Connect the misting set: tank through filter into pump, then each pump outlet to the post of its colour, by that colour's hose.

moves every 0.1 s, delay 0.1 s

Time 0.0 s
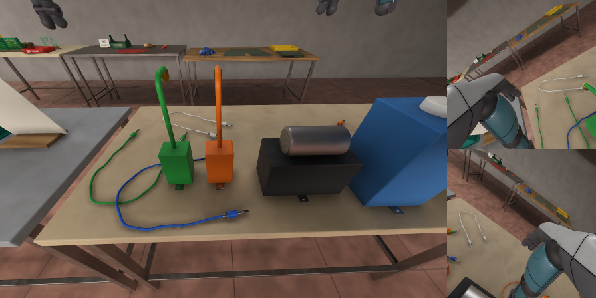C541 R558499347500600500488500599119t521486652i530630654m506630655e652505285 L423503336500600500511500401119t521514652i530370654m506370654e346508249

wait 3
R500501500e501498499 L500501500e499498499
Re502497498 Le499497498
hold
Re502496497 Le499496497
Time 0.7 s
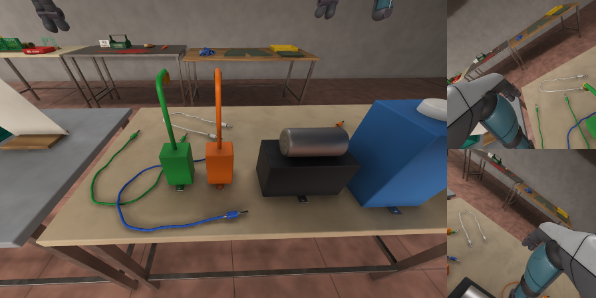C541 R558500347500600500488500599119t521486652i530630654m506630655e652506285 L423505336500600500511501401119t521514652i530370654m506370654e346509249

R500500501e503493496 Le498493495
Re503492495 Le498492495
Re504494496 Le498493495
Re504493496 Le498492495
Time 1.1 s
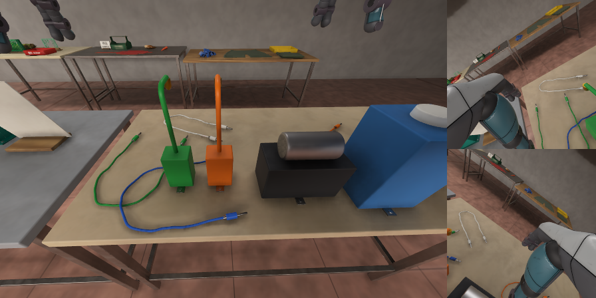C541 R558504349500600500488500599119t521486652i530630654m506630655e653508284 L423509337500600500511500401119t521514652i530370654m506370654e345510249

Re504491495 Le498491494
Re504491494 Le498490494
Re504490494 L500501500e498490494
R500500500e504490495 Le497490494
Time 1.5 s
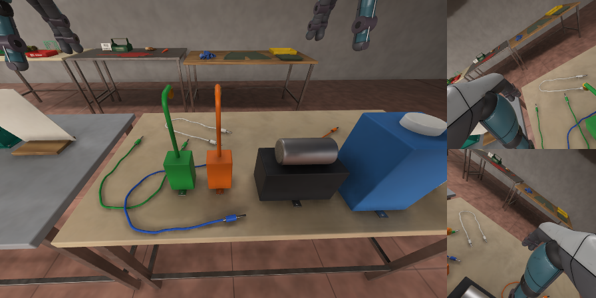C541 R558511350500600500488500599119t521486652i530630654m506630655e655510284 L423515339500600500511500401119t521514652i530370654m506370654e344513248

Re505489494 Le497489494
Re505487493 Le497487493
Re505487493 Le497486492
R500501500e505487493 Le498485493
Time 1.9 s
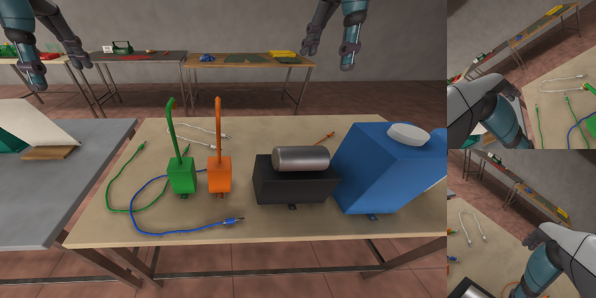C541 R557520352500600500488500599119t521486652i530630654m506630655e656514283 L423524341500600500511500401119t521514652i530370654m506370654e342517247

Re505486493 L500501500e498485493
Re504485493 Le498485492
Re504485493 Le498486493
R500501500e504485493 Le498485493
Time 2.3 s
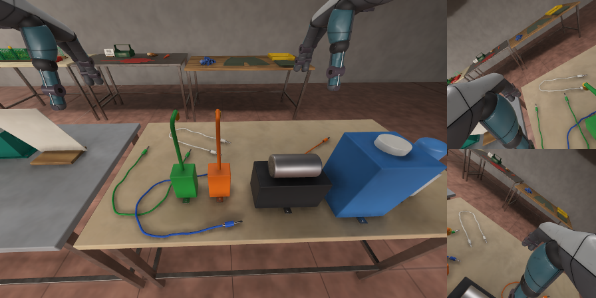C541 R557530355500600500488500599119t521486652i530630654m506630655e658518283 L422535343500600500511500401119t521514652i530370654m506370654e341520247

Re504484493 L500501500e499483493
Re504483492 Le499483493
Re503483492 Le499482493
Re503482492 Le499481492
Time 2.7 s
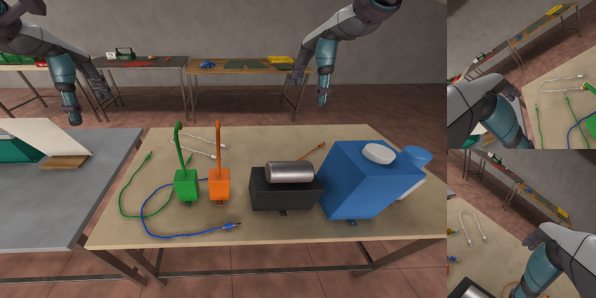C541 R557541358500600500488500599119t521486652i530630654m506630655e659522283 L422546347500600500511500401119t521514652i530370654m506370654e340524247

Re502481492 Le500480492
Re502483493 Le500483494
Re501485494 Le501485494
Re501482493 Le501482493
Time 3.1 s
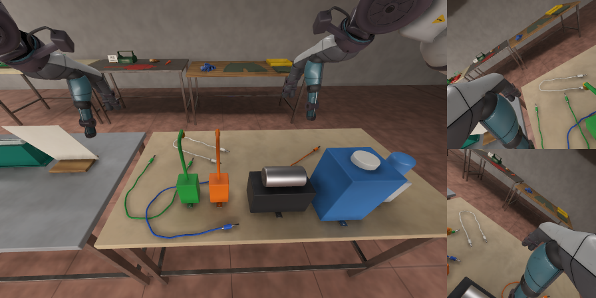C541 R556552362500600499488501599119t521486652i530630654m506630655e660525284 L421557351500600500511500401119t521514652i530370654m506370654e340527248

Re501480492 Le502480493
Re500480492 Le502480493
R500499500e500480492 L500499500e502480493
Re499482493 Le503482494
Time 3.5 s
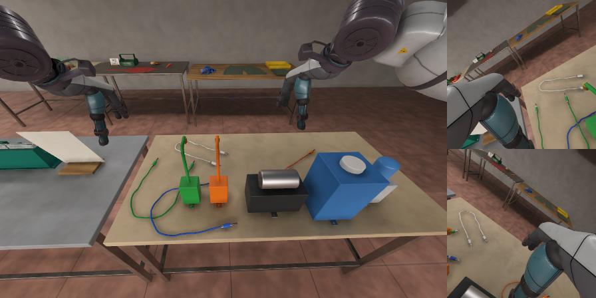C541 R556563368500600499488501599119t521486652i530630654m506630655e659528287 L421568357500600500511500401119t521514652i530370654m506370654e339530251

Re499485494 L500500500e503485495
Re499486494 L500498500e503486494
R500500500e499489495 Le502489495
Re499489495 Le502489496
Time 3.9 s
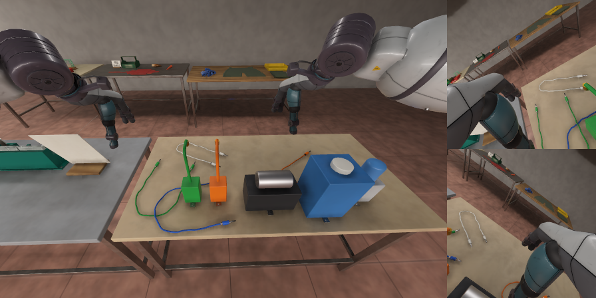C541 R555572375500600499488501599119t521486652i530630654m506630655e658530291 L420576364500600500511500401119t521514652i530370654m506370654e340531256

R500499499e499492496 L500499499e502492497
Re499493496 L500497500e502493497
R500497500 Le502494497
L500498500
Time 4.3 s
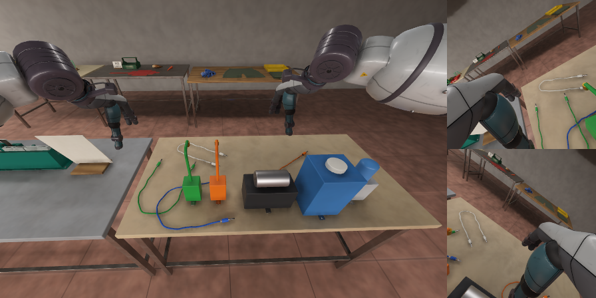C541 R554576380500600499488501599119t521486652i530630654m506630655e657530294 L419580368500600500511500401119t521514652i530370654m506370654e340532259

L500499500
hold
hold
hold
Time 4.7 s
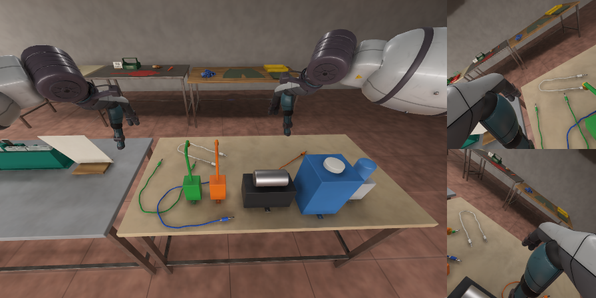C541 R554577381500600499488501599119t521486652i530630654m506630655e657530295 L419582370500600500511500401119t521514652i530370654m506370654e340532260

hold
hold
Li499500500m500502500
Li497500500m500524498
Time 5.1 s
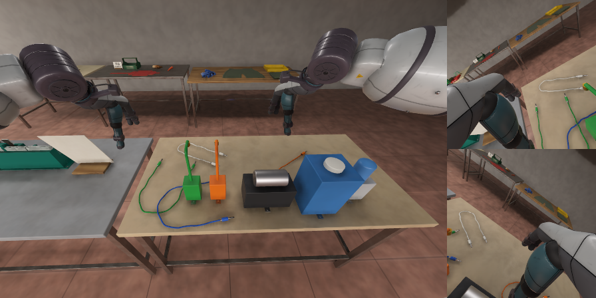C541 R554577381500600499488500599119t521486652i530630654m506630655e657530295 L419581370500600500511500401119t521514652i530370654m506370654e340532260

Li494500500m500554482
Li493500499m502567454
Lm503549448
Lm502522462
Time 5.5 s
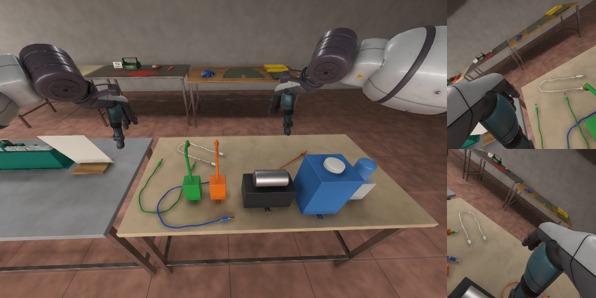C541 R554577381500600500488500599119t521486652i530630654m506630655e657530295 L419581370500600500511500401096t521514652i524372653m506424636e340532260

hold
Lm500502492
Li499501500m500500494
L500508498500497499500t500497501i499504500
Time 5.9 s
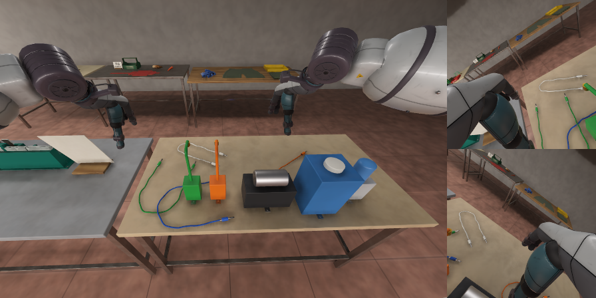C541 R554577381500600500488500599119t521486652i530630654m506630655e657530295 L419581370500600500511500401083t522514652i522374654m508446597e340532260

L500522496501493498500t500493501i500507500
L499536494501489496500t500490501i500507499
L499544492501486494500t500489501i500507499e498514497
L500549490502485494500t500490500i500507499e498514497
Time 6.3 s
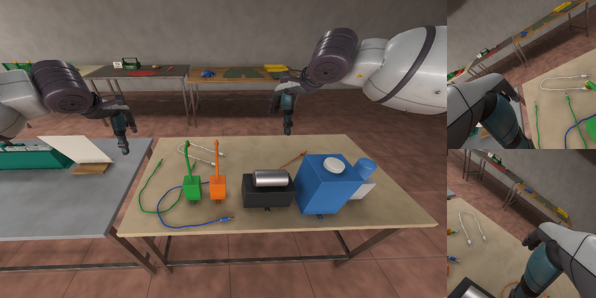C541 R554577381500600500488500599119t521486652i530630654m506630655e657530295 L419590368503600501521500402072t522507653i522384655m508445593e339536259

L500551490502484495500t500489500i500508500
L500552489502484495500t500489500i500510496
L500552489503484495500t500491499i501511491
L500552489504484495500t500490493i502510485e501520502
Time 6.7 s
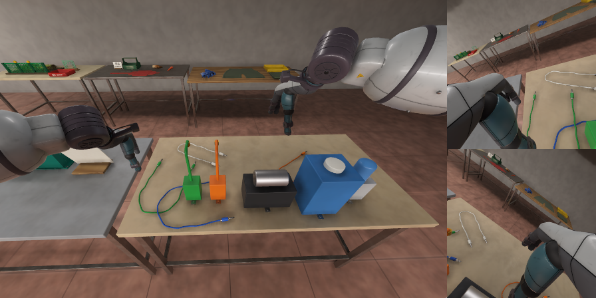C541 R554576381500600500488500599119t521486652i530630654m506630655e657530295 L420612364511599505543500410053t522494653i522394654m508445593e339543259

L500552489504484495500t501489486i502509484e503520505
L501551489504484495500t502490483i502509489e504522506
L501553489504484495500t502494487i502509496e505525508
L501552489504483496500t501494492i501503499e506526510
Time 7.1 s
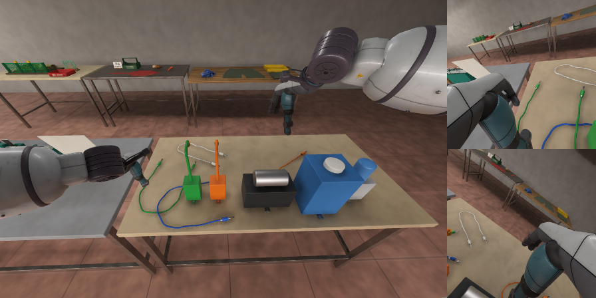C541 R554577381500600500488500599119t521486652i530630654m506630655e657530295 L420634360517598514563500423032t523480641i524408636m508445593e340553261

L501553489505483496500i500504500e508529511
L501549491505485497500e508528510
L500547491504488497500t500498500e510527510
L500539494503491498500t500497500i500501500e508522508
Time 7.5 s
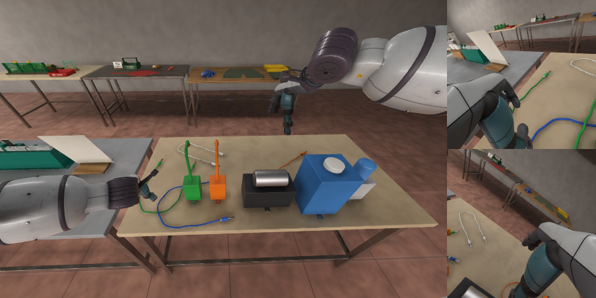C541 R554576381500600500488500599119t521486652i530630654m506630655e657530295 L420657356519595525580500440024t524474633i525414635m508445593e343565265

L500529496502495499500t500495500e507517506
L501517498501498500500t500498499i500503499e505510504
L500508499500499500500t500494498i501508497m500500497
L500501500t500498500i500500501m501500500
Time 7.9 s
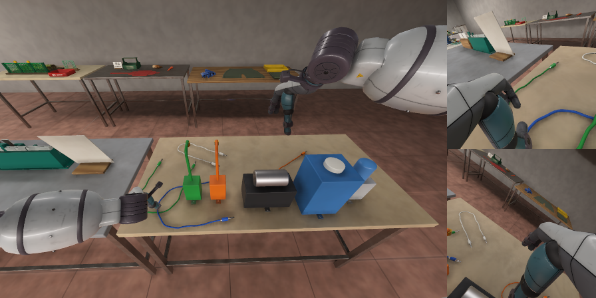C541 R554576381500600500488500599119t521486652i530630654m506630655e657530295 L421670354518594529585500447019t524470633i525415635m508445593e346572267

Lt500496500i500502500m500500499
Lt500501501i499495501m500500502
L503501503i500497500
L508505507500499500500
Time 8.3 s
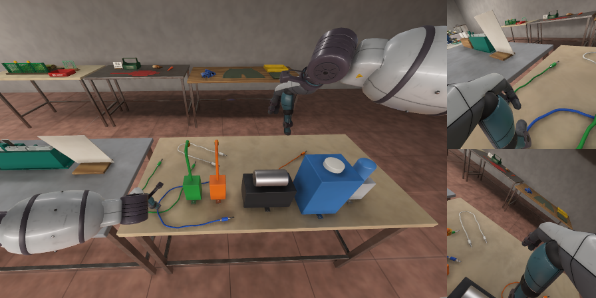C541 R554577381500600500488500599119t521486652i530630654m506630655e657530295 L421671354518594529585500448014t524466633i526418635m508445592e346572268

L512510510500498501500
L513513511500497501500
L510513508
L504512503e506505508
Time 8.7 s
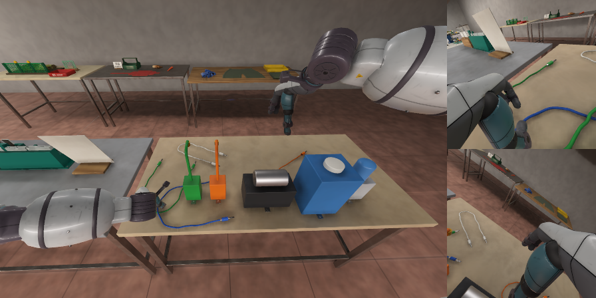C541 R554577381500600500488500599119t521486652i530630654m506630655e657530295 L425674358517594530587500450017t524468633i526415635m508445593e350577274

L500509500t500496500i500503500
L499506500t500495500i500504500
L500504499i500504500
Li501504500
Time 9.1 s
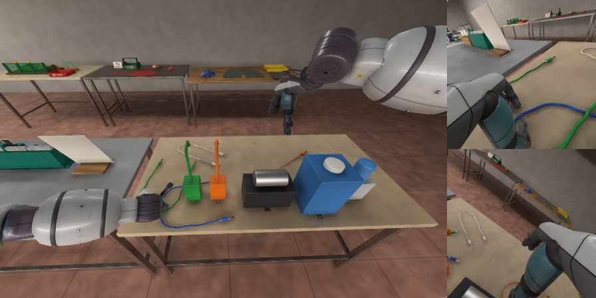C541 R554576381500600500488500599119t521486652i530630654m506630655e657530295 L426678359517594530587500450014t524465633i526417635m508445593e352578276

Li500504500
Li500504501
Lt499498501i500504501
Li501505500
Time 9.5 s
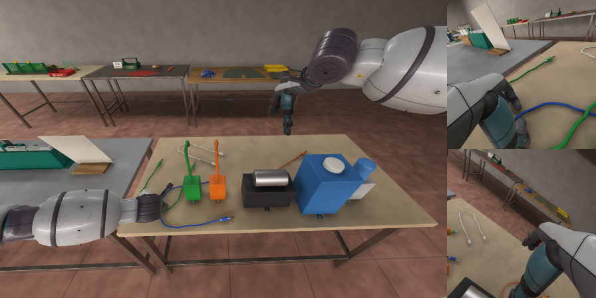C541 R554577381500600500488500599119t521486652i530630654m506630655e656530295 L426679359517594530587500450009t525463632i526422635m508445593e352579276

Lt500497501i501505500
Lt500497500i501505500
Lt499497500i500505500
Lt499497500i500505500
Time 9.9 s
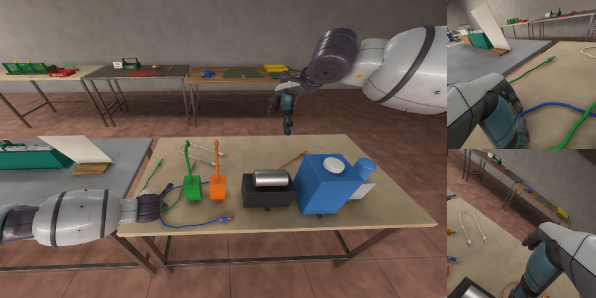C541 R554577381500600500488500599119t521486652i530630654m506630655e656530295 L426678359517594530587500450003t525460633i527428635m508445593e352579276

Lt499497501i500505500
Lt500496501i501505500
Li501505499
Lt500496500i501505498
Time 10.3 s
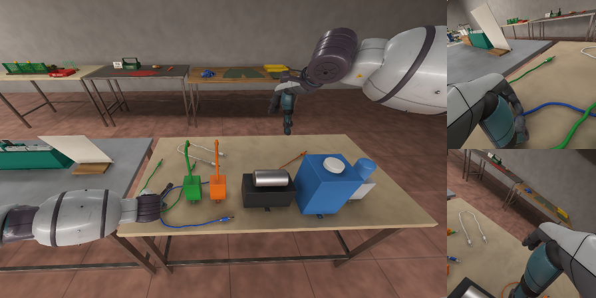C541 R554576381500600500488500599119t521486652i530630654m506630655e657530295 L426678359517594530587500450000t524457633i527433636m508445593e352578276

Lt500496500i501505498
Lt500496498i501506497m500500499
L499501501t501488494i502512492m500500496
L499500501t502481490i504518487
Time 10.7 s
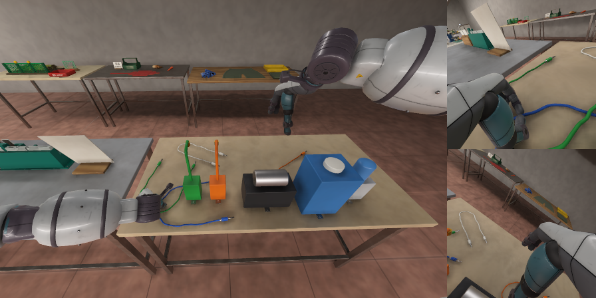C541 R554577381500600500488500599119t521486652i530630654m506630655e656530295 L426678359517594530587500450000t525456633i528435636m508445593e352579276

Lt502480490i503519487m500500496
Lt500485492i501515490m500500496
Lt500489495i502512493m500500496
Lt500492497i502509495m500500496
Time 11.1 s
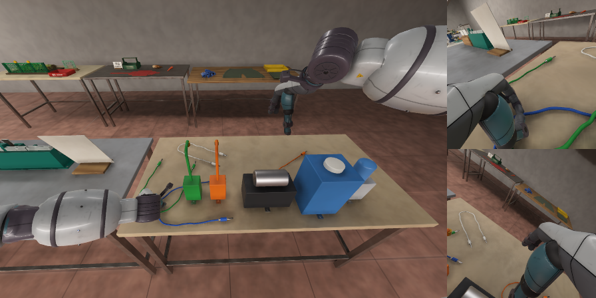C541 R554576381500600500488500599119t521486652i530630654m506630655e657530295 L426678359517594530587500450000t525453632i528437635m508445588e352578276

Lm500500496
Lm500500496
Lm500500496
Lm500500496
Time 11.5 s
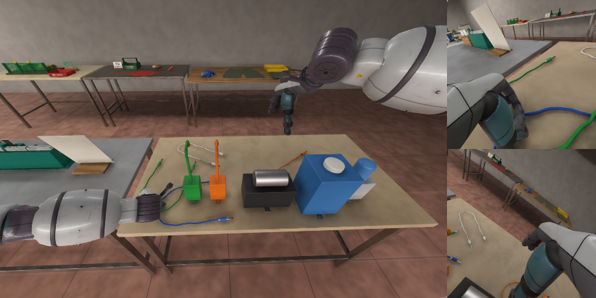C541 R554576381500600500488500599119t521486652i530630654m506630655e657530295 L426678359516594530587501450000t525453632i528437635m508445582e352578276

hold
Lt500496498i501503497m500500502
Lt499505500i499491499m500500507
Lt499510501i498484500m500500510
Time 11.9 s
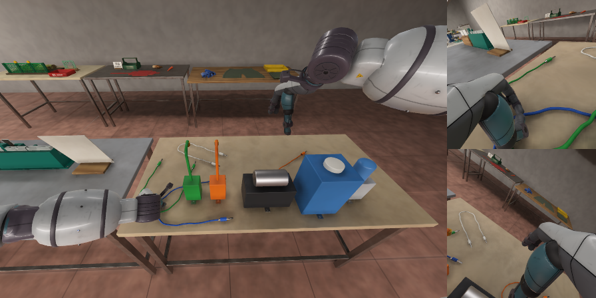C541 R554576381500600500488500599119t521486652i530630654m506630655e657530295 L426678359517594530587501450000t525453632i528437635m509445579e352578276

Lt500511501i498484500m500499509
Lm500500507
Li500496500
hold
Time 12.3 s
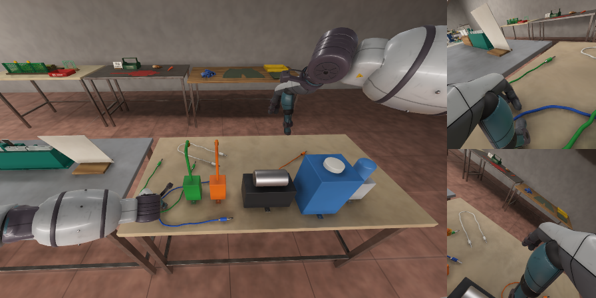C541 R554576381500600500488500599119t521486652i530630654m506630655e657530295 L426678359517594530587501450011t524464633i526419635m509445591e352578276

Li500501500m500500501
Lt499501500
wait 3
L500501500
L500502500
L500503500
L500504500t500500501
hold
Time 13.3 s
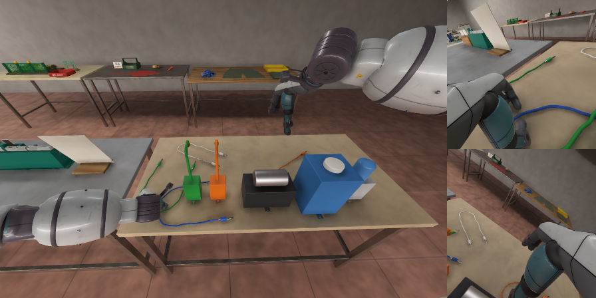C541 R554576381500600500488500599119t521486652i530630654m506630655e656530295 L426679359517594530587500450012t524465632i526419635m509445593e352579276

L500504500t499500502
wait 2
Lt499498501i500503500
L499503500t499497501i500505501
hold
L499503501t500497500i501505500
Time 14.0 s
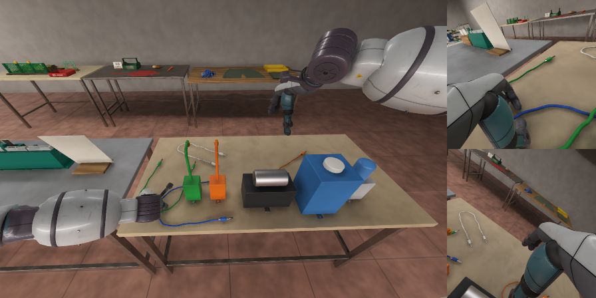C541 R554577381500600500488500599119t521486652i530630654m506630655e656530295 L426679359517594530587500450009t525463633i526422635m509445593e352579276

Li501505500
Li501505500
Lt499498501i500505500
Lt499497501i500505500
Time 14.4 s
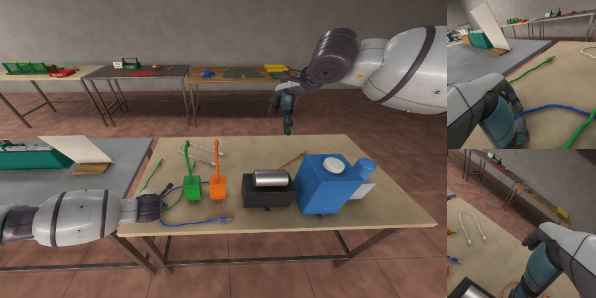C541 R554576381500600500488500599119t521486652i530630654m506630655e656530295 L426679359517594530587500450003t525460632i527428635m509445593e352579276

Lt499496501i500505500
Li501505500
Lt500496500i501505499
Li501505499
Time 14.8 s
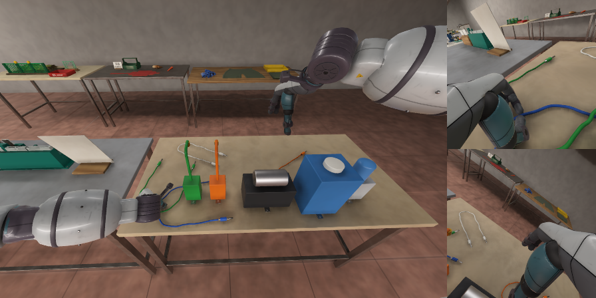C541 R554576381500600500488500599119t521486652i530630654m506630655e656530295 L426678359517594530587500450000t525457633i527433636m509445593e352579276

Lt500496500
Lt500496499i501504498m500500499
Lt501488495i502511493m500500497
Lt502481490i504518487m500501496
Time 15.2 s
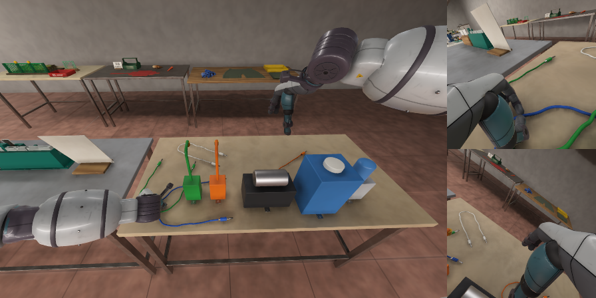C541 R554576381500600500488500599119t521486652i530630654m506630655e656530295 L426678359517594530587500450000t525456633i528435636m509445592e352579276

Lt502480490i504519487m500500496
Lm500500496
Lm500500496
Lm500500496
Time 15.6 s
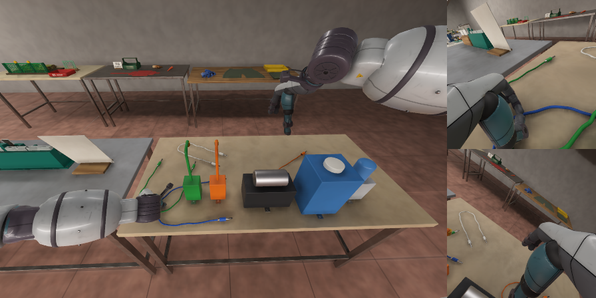C541 R554576381500600500488500599119t521486652i530630654m506630655e657530295 L426679359517594530587500450000t525454632i528436635m509445587e352579276

L500497500m500500496
L499491500m500500496
L498483501500502500500m500500496
L497479500500504500500t501486493i503515490m500500496e492485494
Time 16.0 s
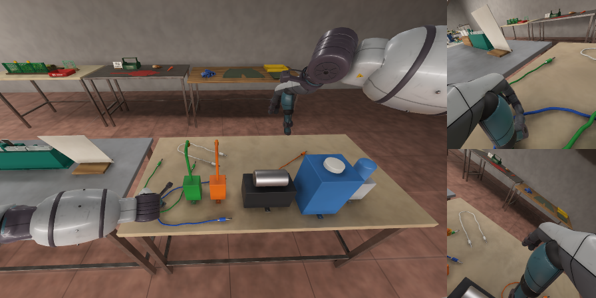C541 R554576381500600500488500599119t521486652i530630654m506630655e657530295 L426676358517594530587500450000t525454632i528436635m509445582e352578275

L497478499500506500500t501490496i502511493m500500497e490482491
L497480500500508500500t501492497i502509494m500499497
L497488500t500492497
L499497500m500499500
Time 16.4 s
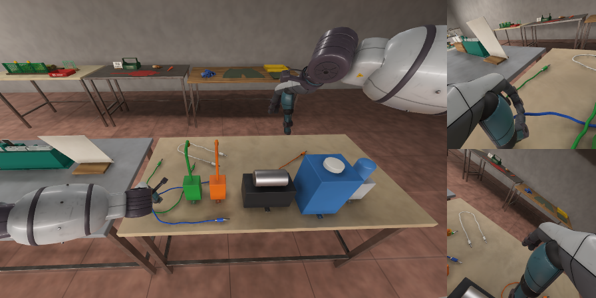C541 R554576381500600500488500599119t521486652i530630654m506630655e657530295 L424667359519594528582501442000t526454632i530436636m509445578e348572272

hold
hold
hold
hold
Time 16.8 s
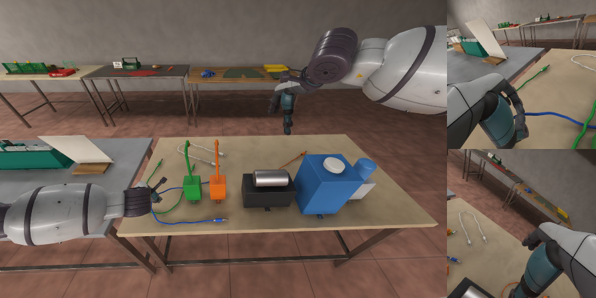C541 R554577381500600500488500599119t521486652i530630654m506630655e657530295 L425667359519594528581501442000t525454632i529436636m509444578e347571270

hold
hold
hold
hold
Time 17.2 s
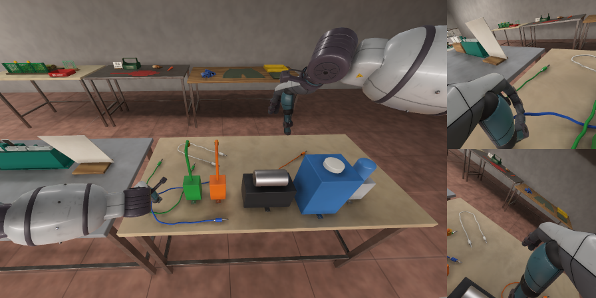C541 R554576381500600500488500599119t521486652i530630654m506630655e657530295 L425667359519594528581501442000t525454632i529436636m509444578e347571271

L497490501500504500500
L494479502500508499500
L492470502500510499500t500491496i501511493
L491466502499511499500i501510494e486475479
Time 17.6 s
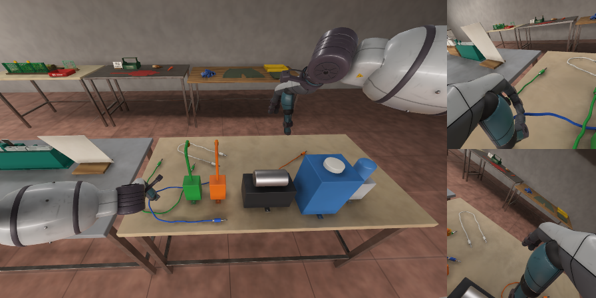C541 R554576381500600500488500599119t521486652i530630654m506630655e657530295 L423661359522594527577500436000t525454632i529436636m509444578e345568267

L490463503499513499500t500492497e487474477
L490461505500514499500t501490495i502512492e487476474
L490460505500514500500t500490496i501511493e488478473
L491459505500515500500t500488495i500513492e490480474
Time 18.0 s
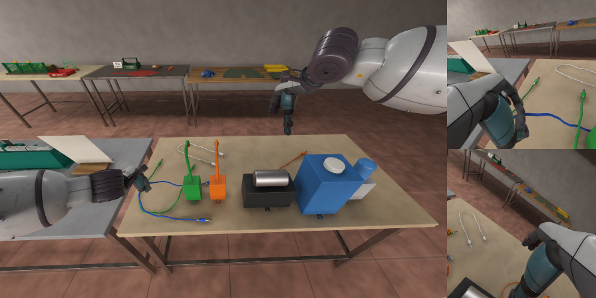C541 R554576381500600500488500599119t521486652i530630654m506630655e657530295 L419645360526594521563500423000t526454632i530436636m509444578e339558257

L492456506500516499500t500490496i501511493e491480474
L493457505500516499500t501488494i503513491e493481477
L493455506500516499500t501490495i502512492
L492455506500517499500t501488494i502513491
